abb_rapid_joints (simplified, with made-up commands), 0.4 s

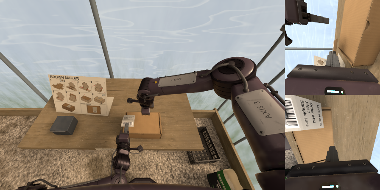R joints 91 7 -122 80 -54 -11 75, 550 -18 984, 31 -1 -95, 95 -1 31, 0. L joints 7 29 -81 93 72 -15 -63, 448 93 966, 98 -2 -19, -19 1 -98, 0. Torso joints 909. Base. Head 0 49. Camera 133 1 1616, 65 0 -76, 0 -100 0
T_ROB_R: MoveAbsJ [91.1,7.0,-122.2,79.6,-53.9,-11.0,74.7], v10, fine, tool0;
T_ROB_R: g_MoveTo 0.0;
T_ROB_L: MoveAbsJ [6.7,28.8,-80.9,92.5,71.7,-15.3,-62.5], v10, fine, tool0;
T_ROB_L: g_MoveTo 0.0;
Set_torso [908.9];
Set_base [0.0,0.0,0.0];
Set_head [0.0,49.3];

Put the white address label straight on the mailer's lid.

T_ROB_R: MoveAbsJ [91.0,6.9,-122.2,79.5,-53.9,-11.0,74.7], v10, fine, tool0;
T_ROB_L: MoveAbsJ [4.9,9.5,-77.7,76.5,71.2,-8.9,-67.1], v300, fine, tool0;
T_ROB_L: g_MoveTo 0.5;
Set_base [0.1,0.0,0.0];
